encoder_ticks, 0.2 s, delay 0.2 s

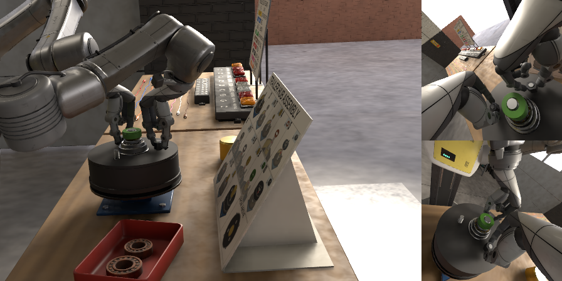R joints 90 29 -56 66 123 -97 -72, 651 7 139, 0 1 -100, -69 72 1, 9, tips 16 33 134, 16 68 136, 7 47 80, -11 43 72. L joints 121 37 -99 115 103 -97 159, 563 55 140, 0 0 -100, -41 -91 0, 10, tips 15 -31 134, 16 -68 135, 7 -47 80, -11 -44 71. Torso joints 544. Base. Camera 789 -1104 487, -2 95 -30, 100 1 -4
3076,2382,1409,2795,3451,945,1232,9,16,33,134,16,68,136,7,47,80,-11,43,72,3423,2470,920,3357,3219,941,3859,10,15,-31,134,16,-68,135,7,-47,80,-11,-44,71,544,0,0,2048

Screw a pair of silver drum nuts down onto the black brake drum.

3074,2392,1405,2812,3448,966,1266,0,16,43,131,18,59,133,7,47,76,-11,43,68,3422,2476,920,3371,3198,947,3833,0,17,-47,130,19,-54,131,7,-47,77,-11,-44,68,544,0,0,2048
